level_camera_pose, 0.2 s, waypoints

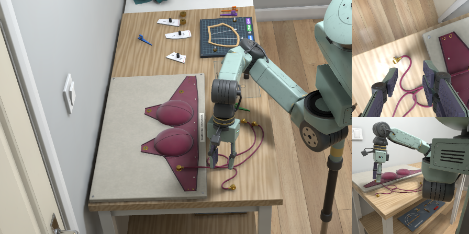R 42 1266 1257, -6 99 -13, -93 0 37, 40. Base. Camera 1366, -5 65 76, 100 8 0
R511816564494599487407500537040 B500500500

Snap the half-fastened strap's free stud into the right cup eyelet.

R515821562500599484400500501040
